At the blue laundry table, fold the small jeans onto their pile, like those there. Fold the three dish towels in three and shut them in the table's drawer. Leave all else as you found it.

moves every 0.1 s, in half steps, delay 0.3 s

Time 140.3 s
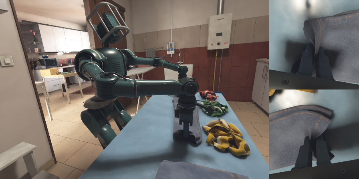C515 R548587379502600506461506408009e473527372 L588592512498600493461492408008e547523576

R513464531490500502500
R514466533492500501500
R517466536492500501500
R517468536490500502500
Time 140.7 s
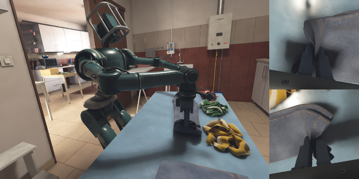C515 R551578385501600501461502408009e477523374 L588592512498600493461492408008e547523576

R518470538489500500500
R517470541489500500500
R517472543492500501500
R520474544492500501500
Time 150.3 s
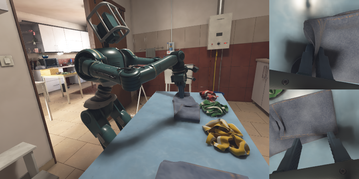C515 R559563426514599498461504408049e489526386 L588592512498600493461493408008e548523576

R451500408498500505500
R454500413500500504500
R459500422500500504500
R466502438
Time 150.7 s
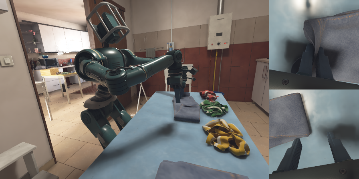C515 R548562407511599497461501408049e476526374 L588592512498600493461493408008e548523576

R478502457499500503500
R491500478
hold
hold
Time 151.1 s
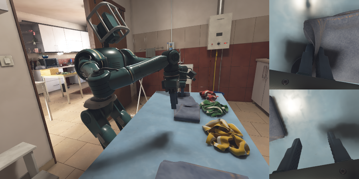C515 R539562392509600497461501408049e465525368 L588592512498600493461493408008e548523576

hold
R494500496 L499504503
R485498491 L497496499
R475496486 L495484493
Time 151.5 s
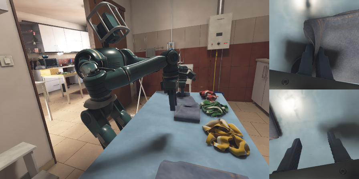C515 R538562390508600497461500408049e465525368 L588592512498600493461493408008e548523576

R466492481 L493472488502500499500
R459492478 L492462481504500498500
R455494475 L491456478
R456494477 L489456474502500499500
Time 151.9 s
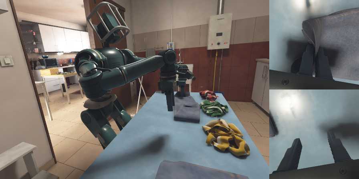C515 R533561387508600497461500408049e460524365 L587589511498600494461494408006e548522575

R457494479 L489458472504500498500
R459494480 L488460470506500498500
R462496481 L487460469507500495500
R462496481 L488458466506500493500
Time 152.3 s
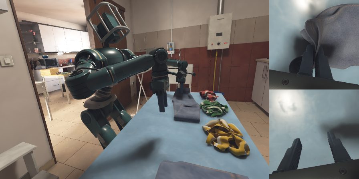C515 R523559382508600497461500408049e449523362 L585579505499600497461496408006e550519572

R462496481 L487458464506500493500
R463496483 L485458463507500495500e512474467
R463496485 L484458461507500495500
R465496484 L484460461507500495500
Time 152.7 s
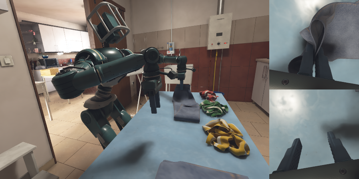C515 R515558378508600497461500408049e440521361 L582571498503600501461502408006e552515566

R466496486 L483464459506500493500
R467498488 L484468457506500493500
R469498487 L484472457506502493500
R471498488 L484476457506502493500
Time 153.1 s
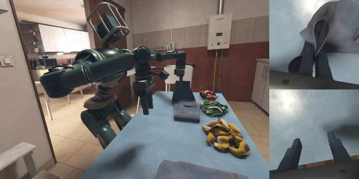C515 R507557375508600497461500408049e431519360 L578562489508600506461508408006e554510558

R473498492 L483482457506500493500
R474500494 L483488457508500493500
R474500495 L483496459508500494500
R474500495 L484502457508500494500
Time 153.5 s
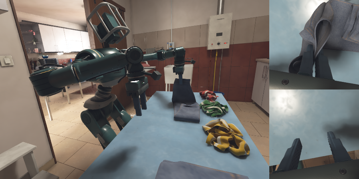C515 R501557372508600497461500408049e424517360 L574557480513599510461514409006e556507547

R475500497 L484506455508500493500e497490445
R475500497 L483510453508502493500
R476500499 L483512453510502492500
R476500499 L483516453510500494500
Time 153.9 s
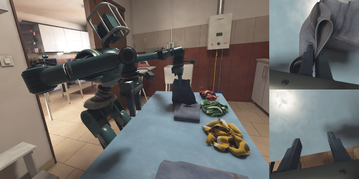C515 R495557372508600497461500408049e418515361 L571557470517597516462522410006e555506535

R478500498 L483518453508500494500
R482500499 L483520453508502493500
R485500500 L484520455510502492500
R488500498 L484520457510500492500
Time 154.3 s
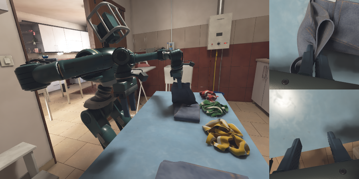C515 R490557371508600497461500408049e412513363 L567560460522595523463530412006e553506522

R493500499 L484520457508500493500
L485522459506502493500
R498502501 L486526460507502495500
L487530462505500496500
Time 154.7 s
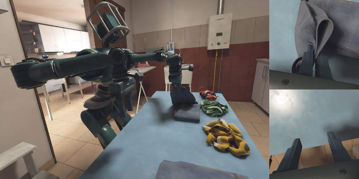C515 R487557371508600497461500408049e409512364 L563565450527592529464538415006e548509508

R500500500 L487530462504502494500e471510451
L487534464504502494500
L487534464505502496500
L487534469505502496500
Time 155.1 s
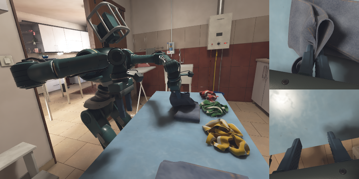C515 R487557371508600497461500408049e409512364 L560572442530589533465543417006e541512498

L489530474
L492522481503500497500
L497516486
hold
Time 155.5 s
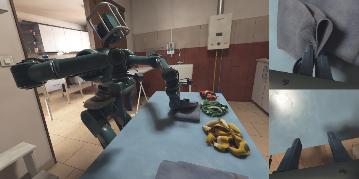C515 R487557371508600497461500408049e409512364 L557579435533587536465546419006e534517489

L499502498
hold
hold
hold
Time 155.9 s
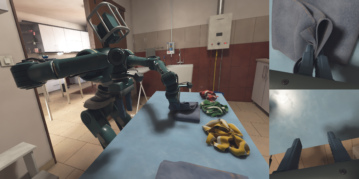C515 R487557371508600497461500408049e409512364 L557581434534587537466548419006e531519486

hold
hold
R497500499
hold
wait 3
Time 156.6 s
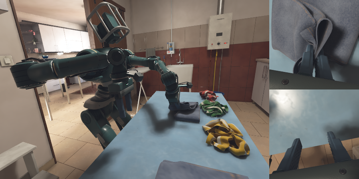C515 R487557371508600497461500408049e409512364 L557581434534587536466547419006e531518486

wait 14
L499498498498500501540
L498494496494500502540
L500492494491500504536
L500490494488502503500
L499492492486502503500
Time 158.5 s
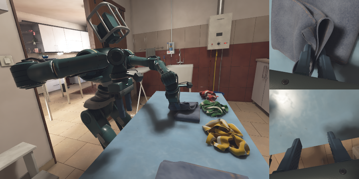C515 R487557371508600497461500408049e409512364 L556581433533588535465545418023e532518487

L495498489483500507500
L495502487483500507500
L495504487483500507500
L494504485483500507500
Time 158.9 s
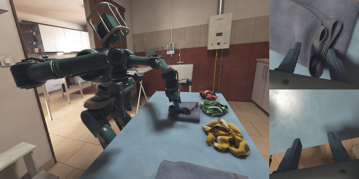C515 R487557371508600497461500408049e409512364 L556579431530592525463535414050e536517491

L494502485481500508500
L491502484481502506500
L493502483483502505500
L492502481483500507500
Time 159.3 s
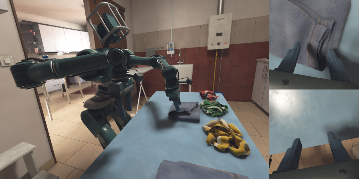C515 R487557371508600497461500408049e409512364 L555579428525596513462522410050e539518495

L492502480483500507500e507500508
L491502478484500504500
L491500478486500503500
L490498476487500505500
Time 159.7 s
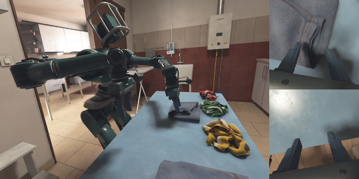C515 R487557371508600497461500408049e409512364 L553580424521598500461508408050e541519498

L489500474487500505500
L489500474486500503500
L491498478488500503500
L493498483493500503500
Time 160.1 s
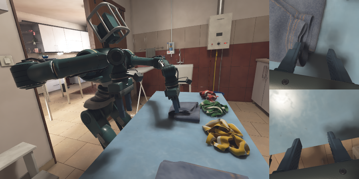C515 R487557371508600497461500408049e409512364 L551580419517598490461497408050e542520498

L494500490494502502500
L496500495
L499500498
hold
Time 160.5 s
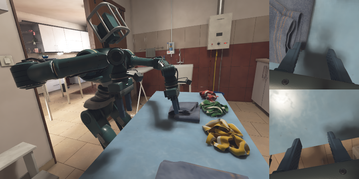C515 R487557371508600497461500408049e409512364 L549579415515597483461490409050e541521498

hold
L501484502
L501466502
L501450502498498501500
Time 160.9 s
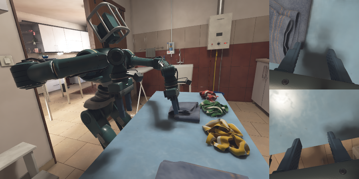C515 R487557371508600497461500408049e409512364 L549579415515597483461490409050e541521498

L502442504
L505454511497500503500
L508474519495502509500e518486529
L518488538492502512500
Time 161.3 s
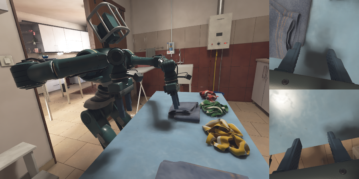C515 R487557371508600497461500408049e409512364 L549569415515597482461489408050e543516499

L528492558490502513500
R501498502 L537494574488502513500
L540496583488502513500
L544498588490502513500
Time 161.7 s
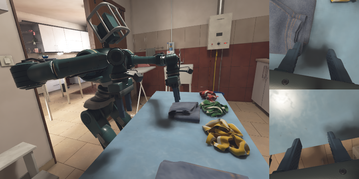C515 R487557371508600497461500408049e409512364 L553565423508597476461481410050e549516510

L545498590491502515500
L542498582489502515500e508514594
L539502575488502513500e502514584
L536506572488502513500e497516577
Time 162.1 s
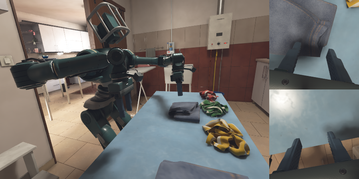C515 R487557371508600497461500408049e409512364 L563564442498595468462470412050e555520533

L534512568487504516500e492520570
L533516560488504513500
L528518551489502511500
L520514539493502509500
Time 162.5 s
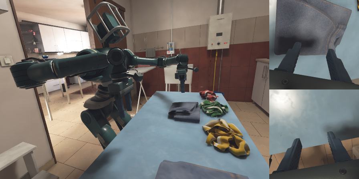C515 R487557371508600497461500408049e409511364 L571565458487590459464457417050e554524550

L515510526494502507500
L507504512
hold
L500500500
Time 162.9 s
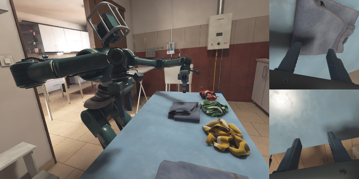C515 R487557371508600497461500408049e409511364 L576568467480587454466450420050e553527558

hold
L500500500502500499525
L498504496504500498500
L499508492507500497500
L498516490511500495500
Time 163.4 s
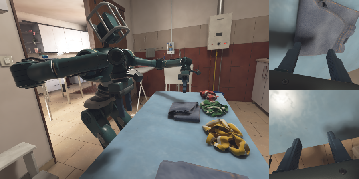C515 R487557371508600497461500408049e409511364 L576568468481587454466450420051e553528558

L497520486515500494500
L498524486520500492500
L500526485522500491500
L499530487522500491500
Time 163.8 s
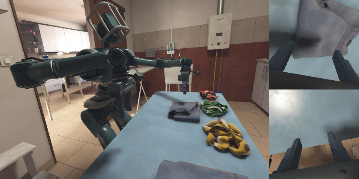C515 R487557371508600497461500408049e409511364 L576571465483590461465457417075e553527554

L498530490521500489500
L498530494520500490500
L498530496517500493500
L498532496509500496500
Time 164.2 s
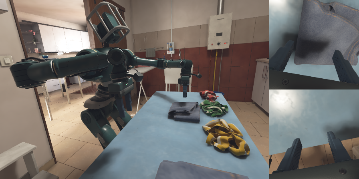C515 R487557371508600497461500408049e409511364 L575578462490597476462474411075e554526545

L498532496504500498500
L499530498
L499526498e499504498
L499522498
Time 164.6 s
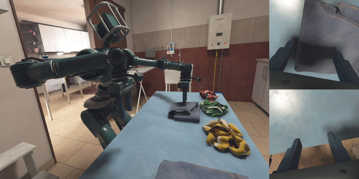C515 R487557371508600497461500408049e409511364 L575585462493599484461483409075e554527540

L502514499
hold
L500502500
hold
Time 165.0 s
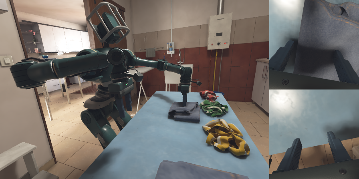C515 R487557371508600497461500408049e409511364 L575589461493599484461483409075e554529539

hold
L500502500
L499504498
L499506498
hold
L500506500
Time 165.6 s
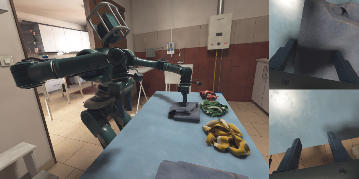C515 R487557371508600497461500408049e409511364 L575590461493599484461483409075e554529539

hold
L499504498
L499504498
hold
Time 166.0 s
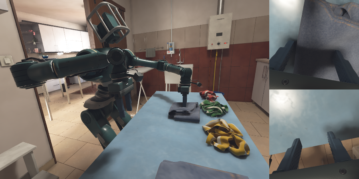C515 R487557371508600497461500408049e409511364 L575591461493599484461483409075e554529539

hold
L500502500
L500504500
hold
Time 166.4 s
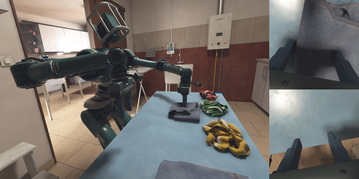C515 R487557371508600497461500408049e409511364 L575591461493599484461483409075e554530539

L500504500
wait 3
L497504493494500502465
L493504488487500505500
L493504488485500506500
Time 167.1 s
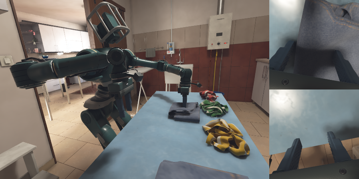C515 R487557371508600497461500408049e409511364 L575592461493598484461483409075e554530539

L495504487485500506500
L495502487485500506500
L495504489485500506500
hold
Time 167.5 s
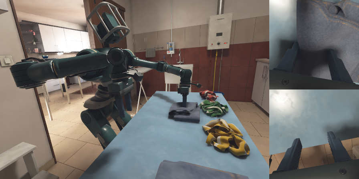C515 R487557371508600497461500408049e409511364 L574592458489596474462471412043e553532541

hold
hold
hold
L498502494487500505490
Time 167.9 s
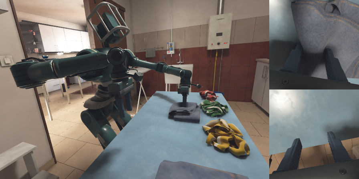C515 R487557371508600497461500408049e409511364 L573591457487594468463465414040e553534543

L495502489476500510490
L494504490473500513490
L493504488473502513490
L493504488470502512490
L492506486472500511490
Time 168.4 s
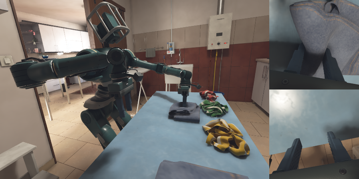C515 R487556371508600497461500408049e409511364 L573591456481588455466452419032e551537547

L493506488482500509490
L497506493493500503490
L498506494498500501490
L498506496500500500490
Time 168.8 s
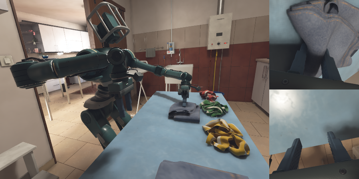C515 R487556371508600497461500408049e409511364 L572590455475577441470436429025e549543551

L498506496500500500490
L499504498500500500490
hold
hold
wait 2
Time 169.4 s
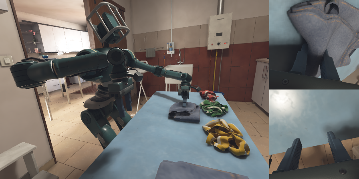C515 R487557371508600497461500408049e409511364 L572590454475576441470435430022e549543551

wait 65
L497498497
L495488493498500501500
L495476487496500502500
L494462485494500502500e507484497
L492452481494502502500
L492448481494500502500
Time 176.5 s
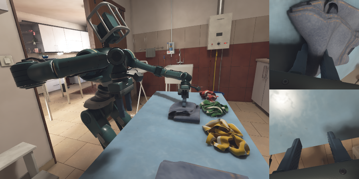C515 R487557371508600497461500408049e409511364 L571588453475576440470435430022e549542550

L492444480493498503500
L492442481493494503500
L494440479493490503500
L495436478493486503500
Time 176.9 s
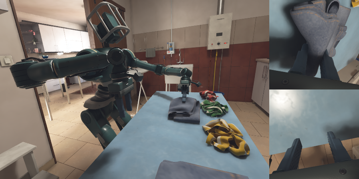C515 R487557371508600497461500408049e409511364 L569577449473573437472431433022e551539550

L494436479493484503500
L494436479492484501500
L494438479492484501500e508474503
L494444481493484503500
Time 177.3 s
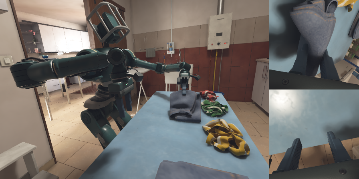C515 R487557371508600497461500408049e409511364 L568564444478569431480428434022e552535550

L497454486493484503500
L498464490494482500500
L501474493496478500500
L502480495496474500500
